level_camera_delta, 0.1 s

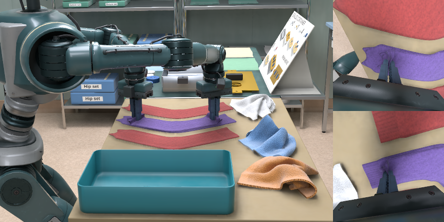R 145 554 1602, 0 100 0, -92 0 -39, 3. L -115 555 1620, 1 100 0, 85 -1 -53, 6. Base. Camera 576, -1 32 95, 100 3 0

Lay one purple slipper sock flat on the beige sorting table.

R500501500500500500497 L500500500500500500502
